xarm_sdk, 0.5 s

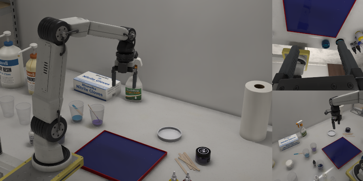R 456 -71 289, -17 -5 -98, 31 -95 0, 68. Camera -836 -909 1035, 76 46 -45, 52 -85 1
arm.set_servo_cartesian([456.3, -70.9, 288.6, 180.0, 10.1, 18.1])
arm.set_gripper_position(850)

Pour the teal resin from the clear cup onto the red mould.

arm.set_servo_cartesian([472.6, 25.8, 246.8, 180.0, 21.0, 37.6])
